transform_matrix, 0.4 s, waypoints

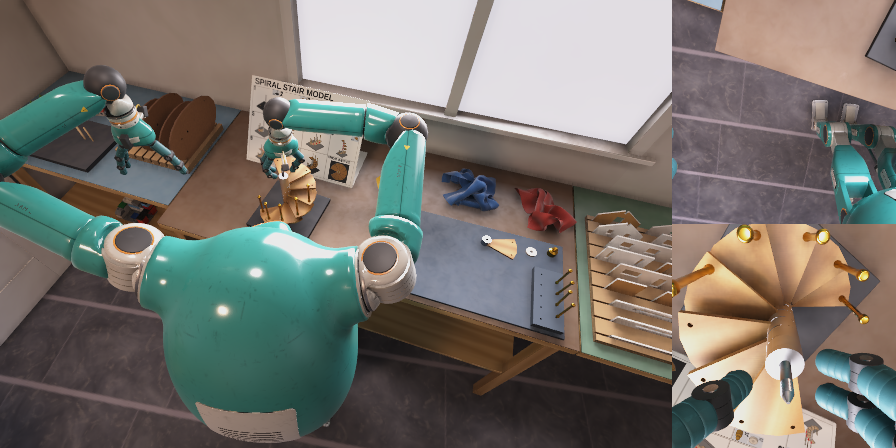R 438 34 215, 16 9 -98, -33 94 4, 38, tips 0 -28 145, 12 27 146, -12 27 146. L 322 331 326, 0 0 -100, 0 -100 0, 126, tips 0 75 145, 12 -74 147, -12 -74 147. Base. Camera -289 -164 992, 57 3 -82, 6 -100 0
right matrix: -0.930 -0.331 0.162 0.438 -0.319 0.943 0.094 0.034 -0.184 0.035 -0.982 0.215; gripper: 0.038; thumb: 0.000 -0.028 0.145; index: 0.012 0.027 0.146; middle: -0.012 0.027 0.146
left matrix: 1.000 0.000 0.000 0.322 0.000 -1.000 0.004 0.331 0.000 -0.004 -1.000 0.326; gripper: 0.126; thumb: 0.000 0.075 0.145; index: 0.012 -0.074 0.147; middle: -0.012 -0.074 0.147
base: 0.000 0.000 0.000

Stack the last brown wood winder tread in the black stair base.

right matrix: -0.952 -0.255 0.171 0.433 -0.244 0.966 0.081 0.004 -0.186 0.036 -0.982 0.263
left matrix: 1.000 0.000 0.000 0.321 0.000 -1.000 0.004 0.331 0.000 -0.004 -1.000 0.326
